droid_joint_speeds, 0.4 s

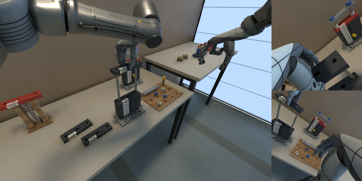R joints 99 106 -75 120 109 -64 13, 535 -420 372, 0 0 -100, 91 42 0, 62, tips 12 12 134, 26 90 135, 7 90 136, -11 43 71. L joints 120 22 -92 83 89 -95 109, 669 -77 336, -3 9 -100, -86 -51 -2, 42, tips 14 -22 134, 26 -80 135, 6 -81 136, -11 -47 60. Torso joints 617. Base. Head -11 36. Camera 142 -20 572, 79 -15 -59, -19 -98 0

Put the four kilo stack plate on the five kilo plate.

[0.00, 0.00, 0.00, 0.00, 0.00, 0.00, 0.00, 0.41, 0.000, 0.000, 0.000, 0.000, 0.000, 0.000, 0.000, 0.000, 0.000, 0.000, 0.000, 0.000, -0.09, -0.03, -0.06, 0.09, -0.09, 0.02, 0.14, 0.73, 0.000, 0.000, -0.003, 0.000, 0.000, 0.000, 0.000, 0.000, 0.000, 0.000, 0.000, 0.000, 0.000, 0.000, 0.000, 0.000, 0.00, 0.00]
